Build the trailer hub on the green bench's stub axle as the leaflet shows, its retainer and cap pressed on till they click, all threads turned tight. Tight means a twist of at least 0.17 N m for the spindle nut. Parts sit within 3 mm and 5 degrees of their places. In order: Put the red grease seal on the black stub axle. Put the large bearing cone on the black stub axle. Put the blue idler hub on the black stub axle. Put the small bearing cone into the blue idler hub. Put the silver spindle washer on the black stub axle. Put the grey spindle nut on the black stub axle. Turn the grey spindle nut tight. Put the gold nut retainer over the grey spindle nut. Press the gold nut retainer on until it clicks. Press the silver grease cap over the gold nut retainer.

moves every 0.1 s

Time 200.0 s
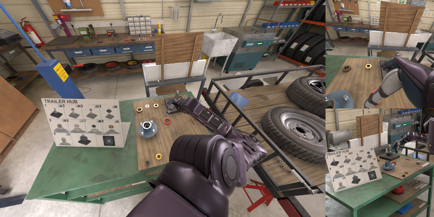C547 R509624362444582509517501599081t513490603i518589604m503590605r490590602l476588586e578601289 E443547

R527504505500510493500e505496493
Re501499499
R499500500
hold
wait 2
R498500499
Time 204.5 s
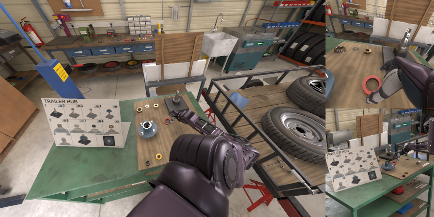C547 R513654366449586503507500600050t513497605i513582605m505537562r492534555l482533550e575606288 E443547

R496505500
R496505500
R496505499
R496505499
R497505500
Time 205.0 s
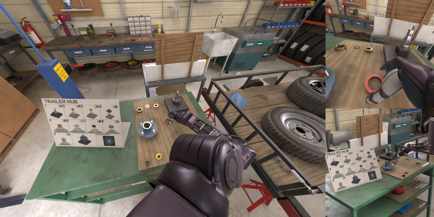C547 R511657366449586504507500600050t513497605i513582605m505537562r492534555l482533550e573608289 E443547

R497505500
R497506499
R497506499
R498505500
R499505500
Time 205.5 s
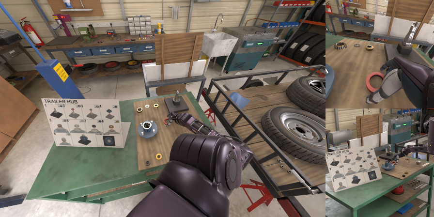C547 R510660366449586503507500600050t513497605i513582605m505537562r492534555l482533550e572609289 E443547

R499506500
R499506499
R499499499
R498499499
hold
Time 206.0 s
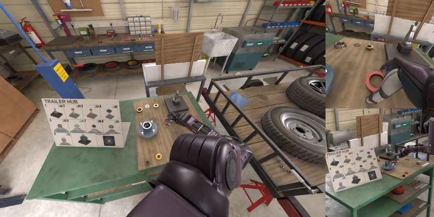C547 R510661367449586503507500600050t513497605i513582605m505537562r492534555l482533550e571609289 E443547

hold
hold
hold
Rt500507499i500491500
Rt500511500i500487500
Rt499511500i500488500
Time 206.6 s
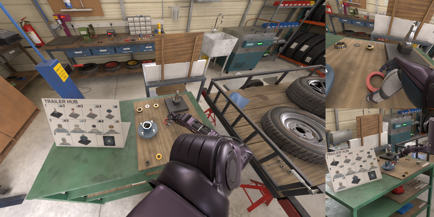C547 R510661367449586504507500600041t513503605i513574605m505537562r492534555l482533550e571610289 E443547

Rt499502500i500498500
R500500499t499508500i500493500m500500499r500500499l500500499
Rt500514499i501487499m500500497r500500497l501500498
R499500500t500516499i501485499
Rt500516498i501485498m500500497l501501498
Rt500516498i501484498m500500497r500500498l501500498
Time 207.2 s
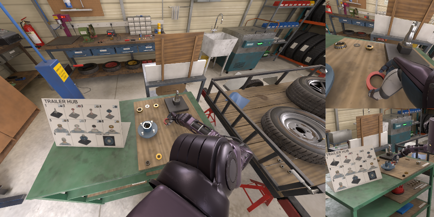C547 R510661367449586503507500600032t513508605i513569605m505537559r492534552l482533547e571610289 E443547

Rr500500498l500500498
Rm500500497r500500498l500500498
hold
Rm500500498r500500498l500500498
R499498500m500500498r500501498
R499494500
R499486501
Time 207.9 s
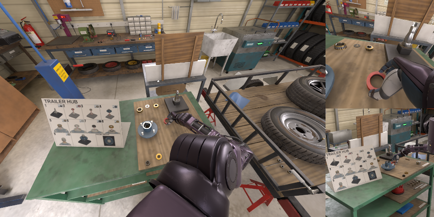C547 R510659367449586504507500600032t513508605i513569605m505537554r492534549l482533544e572609289 E443547

R501476504500502500500t501516498m500501499r500501499l500501499
R504467509500505500500
R507459517500509500500
R509454523500511500500
R511452528500513500500t501515499i501485498m500500499r500501499l500501500
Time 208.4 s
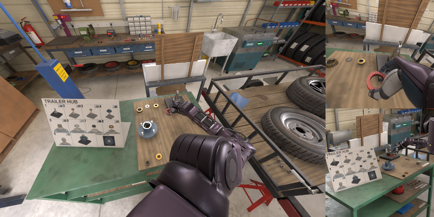C547 R514640375449586510520500598032t513508604i513569605m505538553r492535548l482534543e574606292 E443547

R513455530500514500500e498488523
R514457532500515500500e496486527
R515460535500515500500e494484529
R516464538501514499500e492483530
R517471540501513499500e490483530
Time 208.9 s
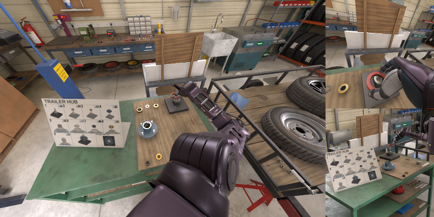C547 R522620393454586523544500590033t513508605i512568605m505538552r492536547l482535543e571598306 E443547

R518484542500512500500e488485528
R517497538500510500500e488488523
R512508527501506499500e491493515
R506512515501503499500
R502509505
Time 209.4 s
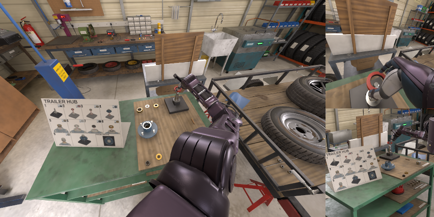C547 R529620408457586528555501584033t513508605i512568605m505538552r492536547l482535543e566593315 E443547

hold
hold
hold
R499504498
R498510498
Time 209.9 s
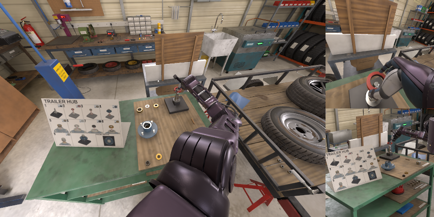C547 R529622408457586528555500584033t513508605i512568605m505538552r492536547l482535543e566594315 E443547

R498517498
R499523499
R499528499
R499530499
R499530498
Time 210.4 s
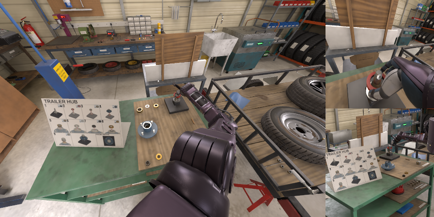C547 R529635408457586528555500584033t513508605i512568605m505538552r492536547l482535543e564598313 E443547

R499527499
R499520499
R499512499
R499508499
R500507499e499499501
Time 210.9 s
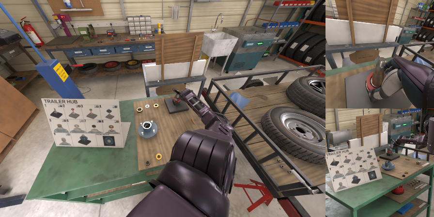C547 R529643408457586528555500584033t513508605i512568605m505538552r492536547l482535543e561602312 E443547

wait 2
R499500499
hold
Rt500512499i501488499
Rt500504500i500496500
Rt500499500i500501500
Rt500497500i500503500
Rt500495500i500505500
Rt500492500i500509500m500499504r500500503l501498502
Rt499495500i500506500m500500505r500499503l500499502
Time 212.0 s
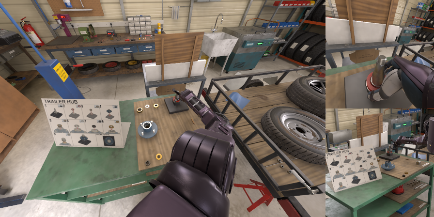C547 R529645408457586528555500584039t513504605i512573606m505538552r492536547l482535543e561602312 E443547

Rm500500506r500498506l500499505
R500498498t500501500m500500505r500499503l500499504
R503491496m500500504r500500503l500500502
R507483494i500499500m500499504r500500503l501500503
R512473491t500505500i501494500m500500501r500500502l501500501
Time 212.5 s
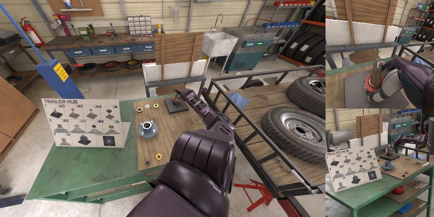C547 R530641407457586528555500584044t513501605i512578605m505537561r492534554l482533548e563601311 E443547

R514465489t500499500i501501500m500500501l500500501
R507456488500498500500i500502500r500500501l500500501
R496451487500496500500
R477456487500495500500t500499500e507485505
R460468488500495500500e499488512
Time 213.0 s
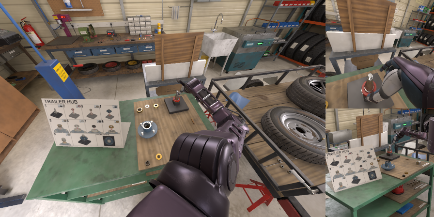C547 R531620401456586527551500586045t513500605i512578606m505537562r492534555l482533550e571595309 E443547

R448484490500494500500e491492517
R443497492500493501500e486495518
R442507492500492501500e483497519
R444513493500492501500e481498519
R446518493500493501500
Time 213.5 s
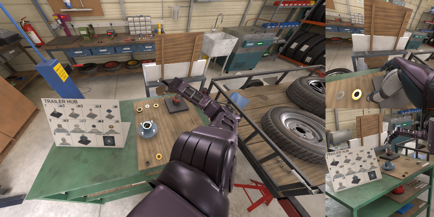C547 R506618396453585522542500591045t513500605i512578606m505537562r492534556l482533550e564592318 E443547

R446522494500493501500
R447527495500492501500
R450530495500492501500
R453534495501493501500
R455537494501494501500
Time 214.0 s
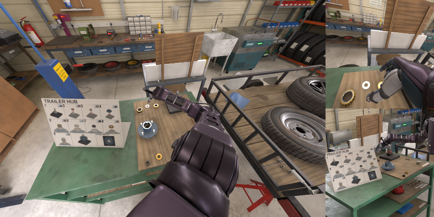C547 R478633393449585516530500596045t513500605i512578606m505537562r492534556l482533550e548599323 E443547

R459539494500494501500
R465539495500495501500
R475533496500497500500
R485523496
R493512497
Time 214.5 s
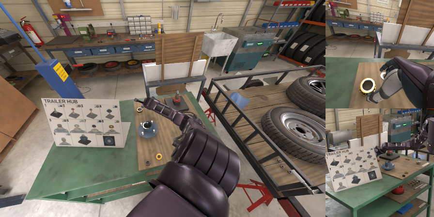C547 R463650391448585512523500597045t513500605i512578606m505537562r492534556l482533550e534609320 E443547

hold
hold
R500500499
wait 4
R501499499
hold
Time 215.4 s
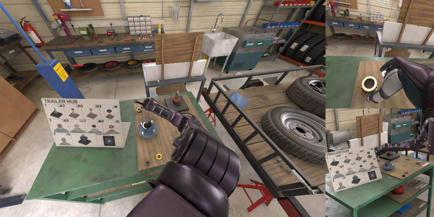C547 R462651391448585512523500597045t513500605i512578606m505537562r492534556l482533550e533610320 E443547

R501499499
hold
hold
hold
R495504500
R490509501
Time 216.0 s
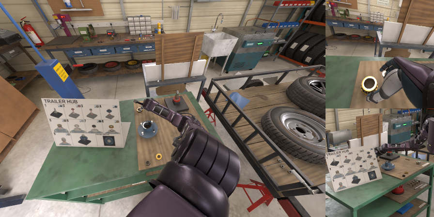C547 R462652391448585512523500597045t513500605i512578606m505537562r492534556l482533550e532610320 E443547

R486515502
R486518502
R491517501
R496511500
R499505499
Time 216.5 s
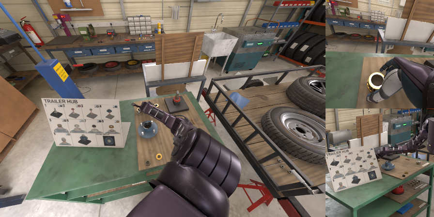C547 R457660393448585512523501597045t513500605i512578606m505537562r492534556l482533550e524612319 E443547

hold
hold
Rt500504500i500495500
Rt500510500i500489500
Rt500510500i500489500
Rt500509500i500490500
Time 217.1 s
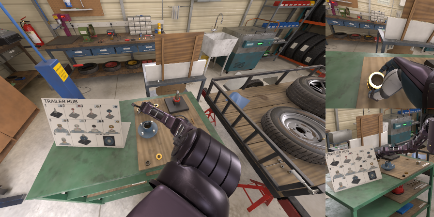C547 R457660393448585512523500597033t513508605i512569606m505537562r492534556l482533550e524612319 E443547

Rt500508500i500493500
Rt499499500i500499500
Rt500505499i501491498m500500499r500500499l500500499
Rt501515498i502482496m500500497r500500497l500500498
Rt502523496i503476494
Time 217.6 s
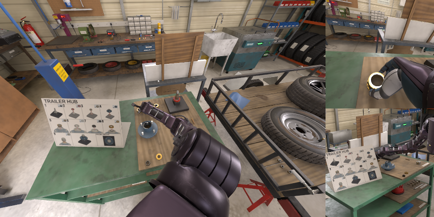C547 R457660393448585512523500597028t513510605i513564605m505537560r492534554l482533549e524612319 E443547

Ri503478495m500500497l501500498
Rt502526494i503476493m500500497r500500498l501500498
Rr500500498
Ri502476493m500500497r500500498l500500498
Rr500500498l500500498
R500496499
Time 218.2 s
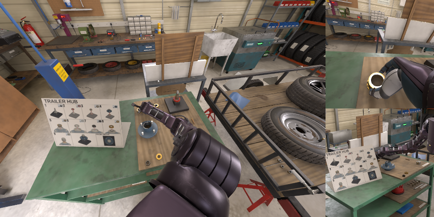C547 R457660393448585512523500597027t513511605i512563605m505537556r492534550l482533546e524612319 E443547

R500492499m500500498r499500498l500500498
R501485499
R503479500e511492506
R509471501501502500500m500501499r500501499l500501499e516489508
R517465502500503500500
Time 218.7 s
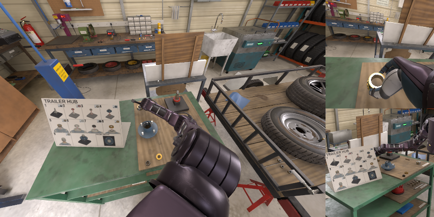C547 R460650393448585514525500597027t513511605i512563605m505538553r491534548l482534544e528610321 E443547

R526461504500505500500
R534461506500506500500
R540463507500506500500r500501499l500501499
R544465508500507500500
R546469508500507500500
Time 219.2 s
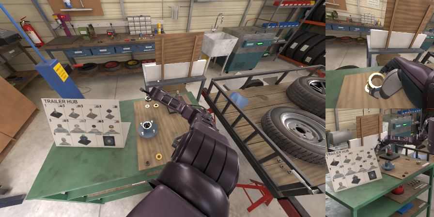C547 R476634397450585518534500594027t513511605i512563605m505538553r492535547l482535543e544601324 E443547

R548471508500508500500
R549475509500508500500
R550477510500508500500
R550481510500507500500
R552483510500507500500
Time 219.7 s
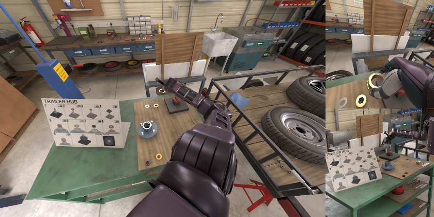C547 R504621403452584525547500588027t513511605i512563605m505538553r492536547l482535543e559592322 E443547

R552488509500507500500e520493489
R551492509500506499500
R544498508500505499500t500525494r500501500
R536502507500504500500
R526505505
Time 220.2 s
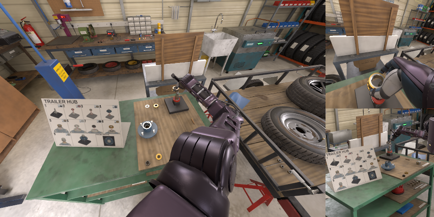C547 R526619407454584529554501584027t512511604i512563605m505538553r492536547l482535543e567591316 E443547

R516504502
R508503500501501499500
hold
hold
hold
hold
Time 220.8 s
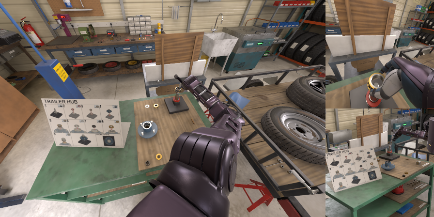C547 R529620408455584530555500584027t511511604i512563605m505538553r492536547l482535543e568592315 E443547

Rt503525495
R498499499
hold
R498499499
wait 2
R499503500
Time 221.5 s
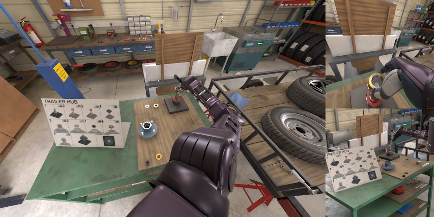C547 R529620408455584530555500584027t512511604i512563605m505538553r492536547l482535543e568592315 E443547

R498508500
R498514499
R499518499
R499523499e497506499
R499527499
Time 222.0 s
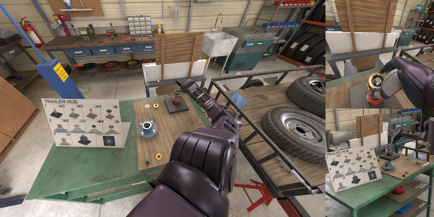C547 R529628408455584530555500584027t512511604i512563605m505538553r492536547l482535543e566595314 E443547

R499525499
R499520499
R499514498
R500510498
R499508499
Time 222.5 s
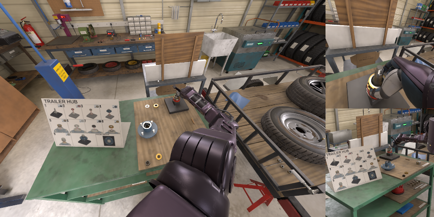C547 R529638408455584530555500584027t512511604i512563605m505538553r492536547l482535543e564598313 E443547

R499506500
R499503499
hold
hold
hold
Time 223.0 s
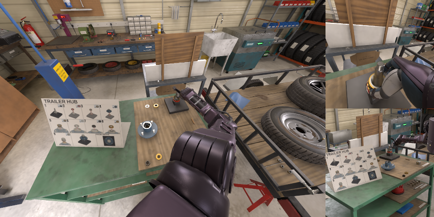C547 R529640408455584530555500584027t512511604i512563605m505538553r492536547l482535543e563599313 E443547

Rt501513498i502488498
Rt500501500i500499500
Rt500498500i500502500
Rt500496500i500504500
Rt500491500i500510500m500499502r500500501l500500501
Rt501493500i501510500m500499505r500498505l501497503
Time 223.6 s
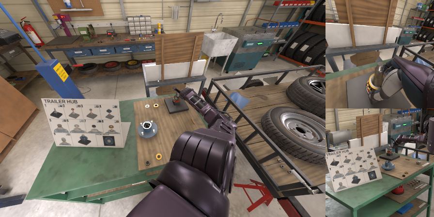C547 R529640408455584530555500584038t512504605i511571605m505537554r492536548l481535543e564599313 E443547

Rt501497500i501506500m500498506r500499503l500499503
Rt501501500m500499506r500498505l501498503
R501496498m500500504r500499504l500500504
R505489496m500501503
R509480493
